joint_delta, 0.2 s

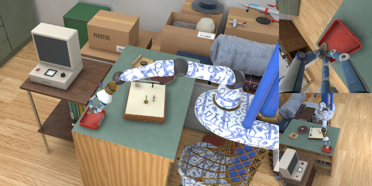R joints -29 66 -22 53 52 34 159, 771 303 929, 49 37 -79, -83 -7 -55, 4, tips 0 -15 146, 7 4 146, -5 3 146. Torso joints 566. Base. Camera 227 1250 2070, 21 -70 -68, -95 -31 3

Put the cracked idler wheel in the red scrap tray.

R502561487413494509540496t500504498i493497496m507496496 B500500500
